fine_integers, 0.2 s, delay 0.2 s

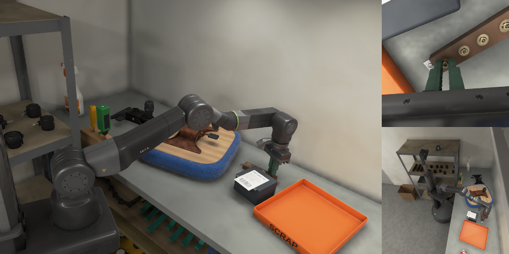R 824 -95 977, 0 0 -100, 10 100 0, 9. Base. Camera -21 -822 1711, 45 76 -47, 88 -46 9
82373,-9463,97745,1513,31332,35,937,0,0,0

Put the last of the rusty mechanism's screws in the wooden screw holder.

82390,-9453,97053,1513,31332,36,653,-6,-5,0
